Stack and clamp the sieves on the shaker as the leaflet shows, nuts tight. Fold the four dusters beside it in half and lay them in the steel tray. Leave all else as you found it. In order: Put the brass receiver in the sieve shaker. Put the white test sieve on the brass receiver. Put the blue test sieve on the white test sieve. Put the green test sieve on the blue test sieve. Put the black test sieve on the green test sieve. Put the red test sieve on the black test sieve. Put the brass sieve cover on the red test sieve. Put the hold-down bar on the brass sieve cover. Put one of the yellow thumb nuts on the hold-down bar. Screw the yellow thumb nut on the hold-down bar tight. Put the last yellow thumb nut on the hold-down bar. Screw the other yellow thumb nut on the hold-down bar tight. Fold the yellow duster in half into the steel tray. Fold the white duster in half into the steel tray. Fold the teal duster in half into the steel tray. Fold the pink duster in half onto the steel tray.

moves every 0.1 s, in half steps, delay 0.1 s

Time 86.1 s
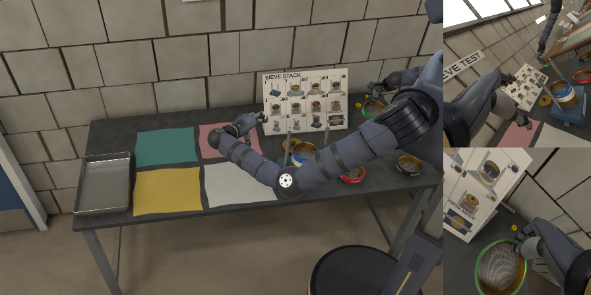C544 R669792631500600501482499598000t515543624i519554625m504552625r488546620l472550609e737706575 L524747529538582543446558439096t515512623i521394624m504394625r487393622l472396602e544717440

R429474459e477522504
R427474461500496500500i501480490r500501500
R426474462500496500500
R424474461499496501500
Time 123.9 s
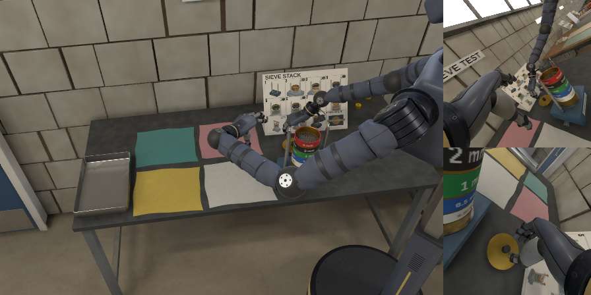C544 R575815595500600500400500496034t515522624i521571626m504571626r487572622l473574610e663727575 L524747529538582543446557439096t515512623i521394624m504394625r487393622l472396602e544717440

R500548500
R501534501
R501524501
R500514500
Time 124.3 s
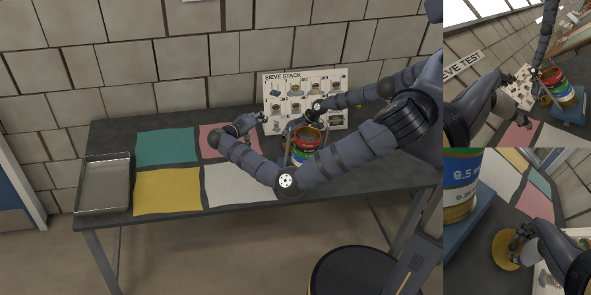C544 R575823595500600500400500496034t515522624i521571626m504571626r487572622l473574610e656729569 L524747529538582543446557439096t515512623i521394624m504394625r487393622l472396602e544717440

hold
R501502499500500500500i500501500
hold
Rt500502501i500496500m500497500r500497500l500499500
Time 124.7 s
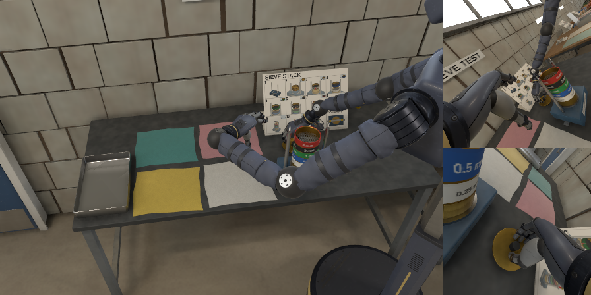C544 R575823595500600500400500496033t515522624i521571626m504571626r487572622l473574610e655729569 L524747529538582543446558439096t515512623i521394624m504394625r487393622l472396602e544717440

Rt500510501i500489500m500488500r500488500l500491500
Rt500511501i500491500l500490500
Rt500506499i500493499m500494499r500494499l500490499
Rt500508499i500497499m500497499r500497499
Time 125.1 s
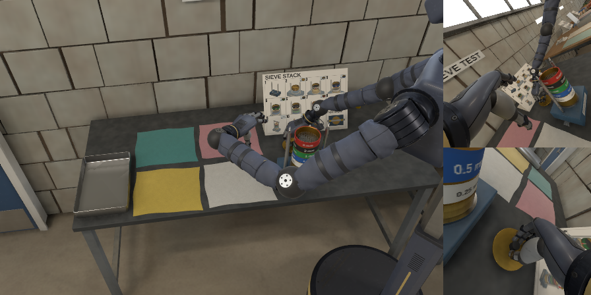C544 R575823595500600500400500496018t515528625i521562626m504561626r487562622l473566610e655729569 L524747529538582543446558439096t515512623i521394624m504394625r487393622l472396602e544717440

Rt501509497i500495498r500494500l500493500
R500502500t502516496i499491498m500496499
Rt502524492i499488496m500495498
Rt502522492i499488496m500495498
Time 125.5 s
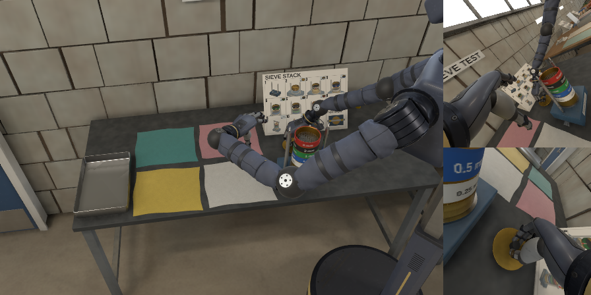C544 R575823595500600500400500496014t515531625i521561626m504559625r487556622l472558610e655729569 L524747529538582543446558439096t515512623i521394624m504394625r487393622l472396602e544717440

Ri499487496m500495498r500499500l500498500
Rt502520493i499488496
Rt502519494
Rt502518494i499490496
Rt502516495i499490497
Rt502515496i500491498m501496499
hold
R499494501t501514496
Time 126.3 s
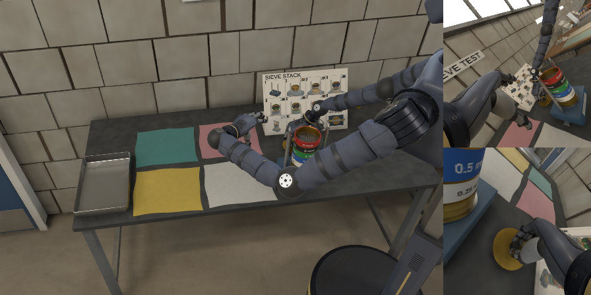C544 R575823595500600500400500496014t515531625i522560626m504559625r487555622l472556610e655729569 L524747529538582543446558439096t515512623i521394624m504394625r487393622l472396602e544717440

R500484500t501512497i499493498m500497499
R500470500t500509498i499494498m500498499
R500458500t500507498i499495498
R500444500t500506499e540482542
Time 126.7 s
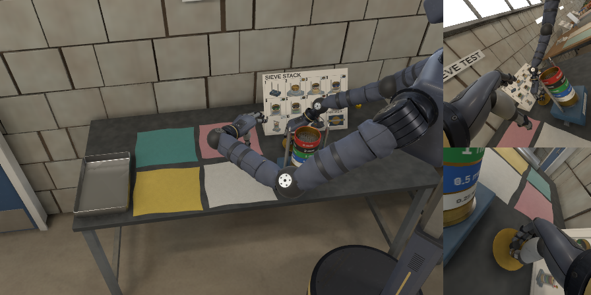C544 R575818595500600500400500496015t515530625i521561626m504560626r487555622l472556610e662728573 L524747529538582543446558439096t515512623i521394624m504394625r487393622l472396602e544717440

R500432500t501505499i499496499m500498499
R501422499t501506499i499495499
R500414500t501507498
R500410500
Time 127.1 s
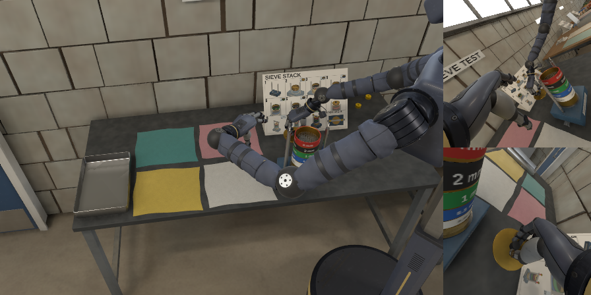C544 R575801595500600500400500496015t515530625i521561626m504559625r487555622l472556610e671723583 L524747529538582543446558439096t515512623i521394624m504394625r487393622l472396602e544717440

R500410500t501506498i500496498
R500410500
R500412500t500507498i500495498
R500412500t501510498i500493498m500497499
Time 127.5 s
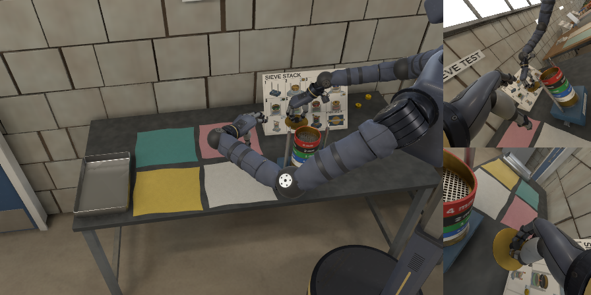C544 R575781595500600500400500496015t515530624i521561626m504559625r487555622l472556610e677717589 L524747529538582543446558439096t515512623i521394624m504394625r487393622l472396602e544717440

R499410499t501515496i499491497m500496498
R501414489t502518495i499489497m500495498e509466525
R501418475499502499500t501517495r500499500
R505438452499508499500t501515496
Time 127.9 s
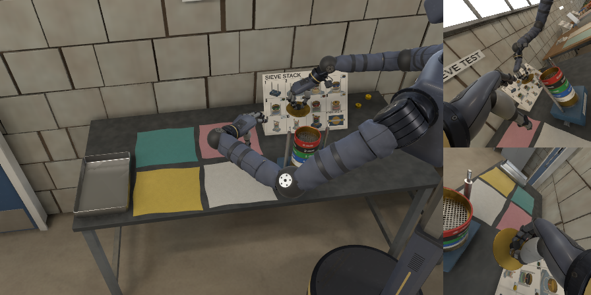C544 R575762592500600500400500497014t515531624i521561626m503559625r487555622l472556610e679710594 L524747529538582543446558439096t515512623i521394624m504394625r487393622l472396602e544717440

R507462430500512500500t501513497i500491497
R507482415500514500500t501511497i500492497m501496498
R506494411500516500500t501509498i499493498
R508500413500516500500t501507498i499494498m501497498
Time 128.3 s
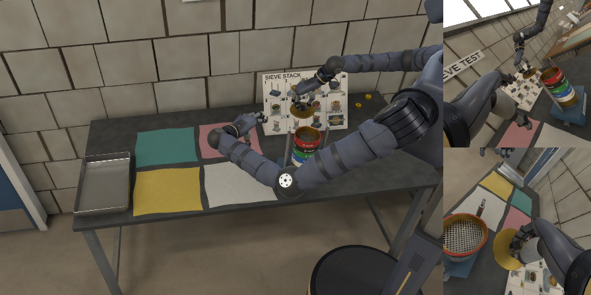C544 R577757575500600500400500508014t515531625i522561626m504559625r487554622l472556610e679714592 L524747529538582543446558439096t515512623i521394624m504394625r487393622l472396602e544717440

R508502413499516499500i499495499m500497499
R506500420499514499500t500506498
R505500428500512500500t500508498
R506504444500510500500i500494498
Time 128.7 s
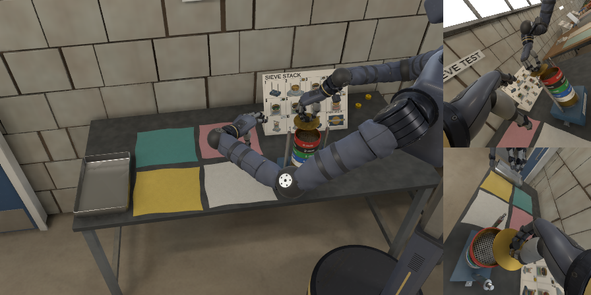C544 R578757557500600500402500519015t515530625i521561626m504559625r487554622l472556610e676721585 L524747529538582543446558439096t515512623i521394624m504394625r487393622l472396602e544717440

R504508459500506500500
R503512476
R502514490
R501510499
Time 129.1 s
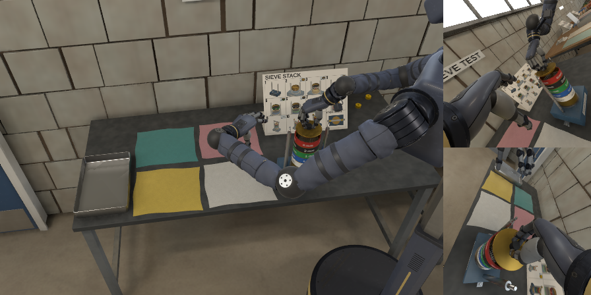C544 R579760551500600500402500521015t514530625i522560626m504559625r487554622l472556610e675724582 L524747529538582543446558439096t515512623i521394624m504394625r487393622l472396602e544717440

R500504500t501509498
hold
hold
R500502500i499494498
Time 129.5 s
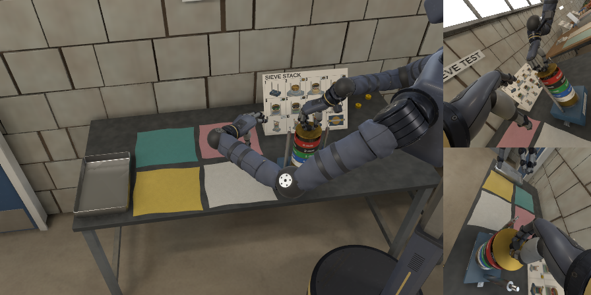C544 R579761551500600500402500521015t515530625i522560626m504559625r487554622l472556610e675724582 L524747529538582543446558439096t515512623i521394624m504394625r487393622l472396602e544717440

R499506499
R500508497
R500508497
R499508499
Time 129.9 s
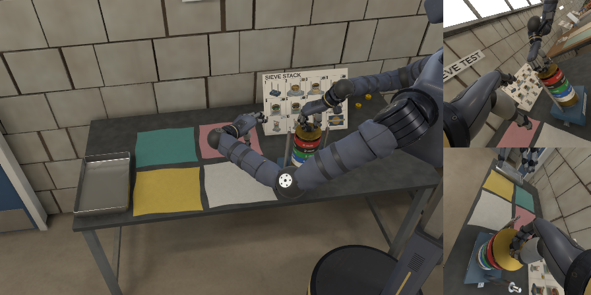C544 R579762551500600500402500521015t514530625i521560626m504559625r487554622l472556610e675725581 L524747529538582543446558439096t515512623i521394624m504394625r487393622l472396602e544717440

R500508500
R500508500
R500508500
hold
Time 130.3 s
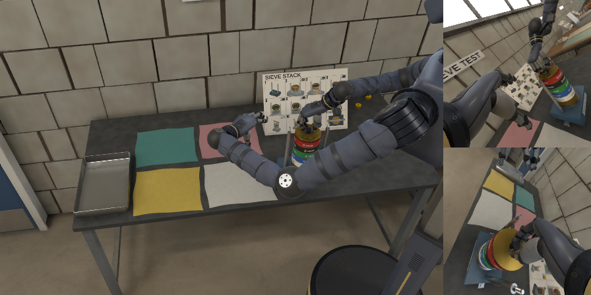C544 R579764551500600500402500521015t515530625i521560626m504559625r487554622l472556610e675726581 L524747529538582543446558439096t515512623i521394624m504394625r487393622l472396602e544717440

hold
R501500499
hold
hold
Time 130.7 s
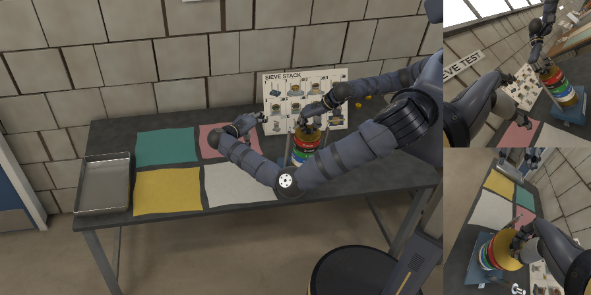C544 R579765551500600500402500521015t515530625i521560626m504559625r487554622l472556610e675726581 L524747529538582543446558439096t515512623i521394624m504394625r487393622l472396602e544717440

hold
R500502500
R500504500
R500504500
R500504500
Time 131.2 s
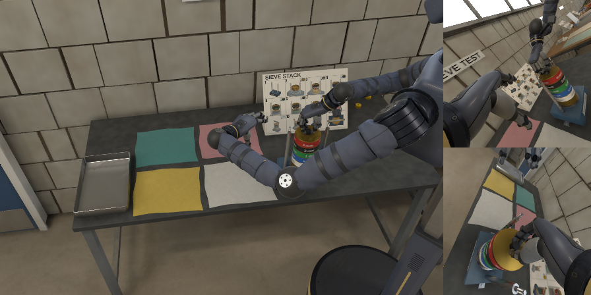C544 R579765551500600500402500521015t515530625i521560626m504559625r487554622l472556610e676726580 L524747529538582543446558439096t515512623i521394624m504394625r487393622l472396602e544717440

hold
hold
R500502500
R500504500
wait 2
Rt501504499i500497499m500498499
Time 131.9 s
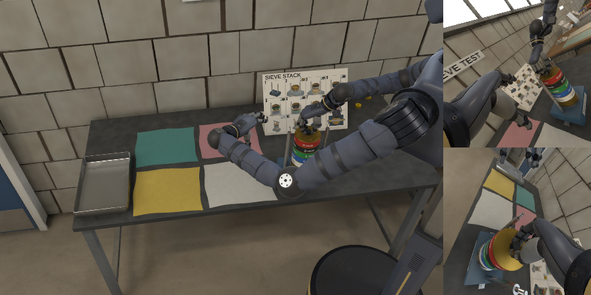C544 R578766551500600500402500521016t514529625i521561626m504559625r487554622l472556610e676726580 L524747529538582543446558439096t515512623i521394624m504394625r487393622l472396602e544717440

Rt500499500i500499500m500499500
Rt500498500i500502500m500502500r500502500l500502500
Rt500497500i500503500m500503500r500503500l500503500
Rt500496500i500504500m500505500r500505500l500505500
R503504500t500493500i500509500m500509500r500511500l499510500
Rt501490500i500512500m500511500r500515500l500513500
Rt501490499i499512499l500510500
